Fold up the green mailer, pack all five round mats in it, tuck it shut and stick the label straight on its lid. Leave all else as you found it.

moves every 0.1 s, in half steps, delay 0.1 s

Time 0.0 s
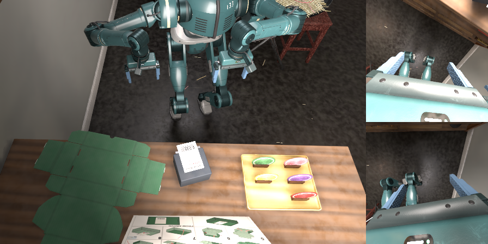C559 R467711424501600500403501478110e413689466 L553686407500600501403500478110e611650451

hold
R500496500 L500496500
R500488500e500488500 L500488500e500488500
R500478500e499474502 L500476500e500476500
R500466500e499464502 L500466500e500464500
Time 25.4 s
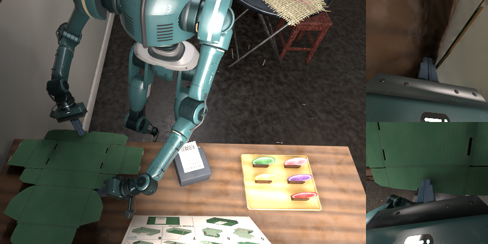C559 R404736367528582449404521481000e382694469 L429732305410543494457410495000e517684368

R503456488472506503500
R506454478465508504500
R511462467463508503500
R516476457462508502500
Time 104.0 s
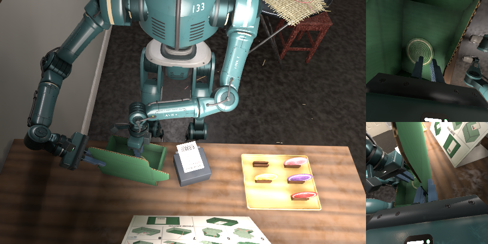C559 R445701323581557488485500401007e392675405 L468730344495597474519526595020e544674374

L512414517498496499500e515470478
L534404512497494501500
L559418501497494501500
L582436490498494499500
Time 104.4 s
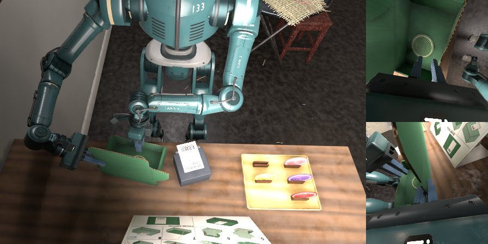C559 R445701323582557488485500401007e392675405 L473714346495596473516528595024e552669370

L596452483496494498500
L602464479496494498500
L605470478498494499500
L606478481498494499500
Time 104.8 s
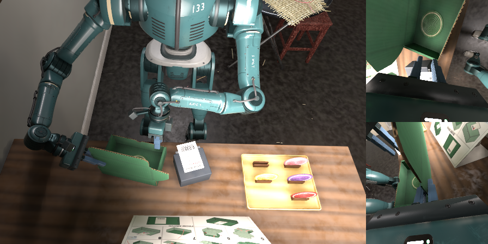C559 R445701323581557488485500401007e392675405 L496703342497595470512530595024e571666369

L608486482497494501500
L609492484497494501500
L609496484496494498500
L609500484496494498500
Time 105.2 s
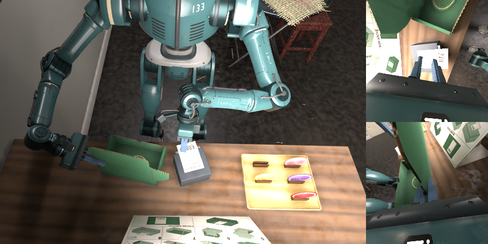C559 R445701323581557488485500401007e392675405 L517701339497595468508532594024e592664375

L608502486498496499500
L608500486498496499500
L608500486498494499500e580472555
L607500484496494500500e576468560
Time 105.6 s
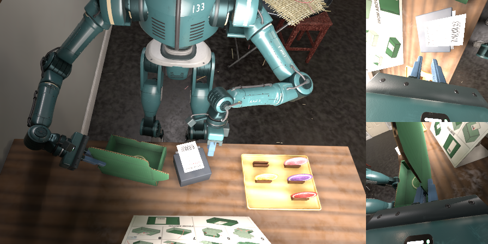C559 R445701323581557488485500401007e392675405 L543701335499594466505534594024e611660386

L609500484496494500500
L608500486
L608500486498496499500
L609498484497494501500
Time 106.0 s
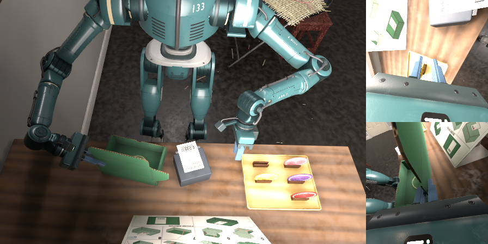C559 R445701323582557488485500401007e392675405 L563701332500593464502536593024e624654400

L608500486497494501500
L609500484
L599500487
L561498491
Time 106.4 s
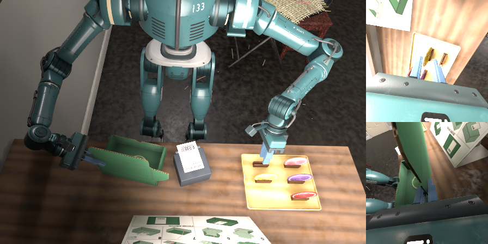C559 R445701323581557488485500401007e392675405 L587701329501593462499538593024e631647411

L521498497
hold
hold
L497514488513500500500
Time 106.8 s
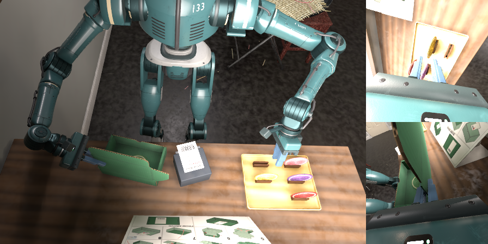C559 R445701323581557488485500401007e392675405 L592701328501593462499538593024e632646412

L496526476529498500500
L493532472538498500500
L494532480538498500500
L497536488535498501500
